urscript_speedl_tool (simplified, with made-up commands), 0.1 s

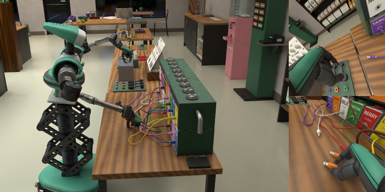R -101 857 1714, -29 89 36, 73 -3 68, 5, tips 18 30 125, 16 55 126, 7 45 63, -10 42 56, -22 41 51. L -152 611 2424, 0 100 1, -95 0 -31, 13, tips 15 -27 124, 15 -67 126, 7 -44 74, -10 -40 66, -21 -39 59. Base. Camera 875, -1 36 93, 100 2 0

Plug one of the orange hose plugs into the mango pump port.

right: speedl(in_tool([0.154, -0.114, -0.057, 0.00, 0.00, 0.00]), a=5)
right: rq_move(255)
right: set_thumb([-0.008, -0.051, 0.030])
right: set_index([-0.019, 0.054, 0.044])
right: set_middle([0.000, 0.000, 0.000])
right: set_ring([0.000, 0.000, 0.000])
right: set_little([-0.004, 0.013, -0.010])
left: speedl(in_tool([0.000, 0.000, 0.000, 0.00, 0.00, 0.00]), a=5)
left: rq_move(220)
left: set_thumb([0.000, 0.000, 0.000])
left: set_index([0.000, 0.000, 0.000])
left: set_middle([0.000, 0.000, 0.000])
left: set_ring([0.000, 0.000, 0.000])
left: set_little([0.000, 0.000, 0.000])
set_base([0.000, 0.000, 0.00])
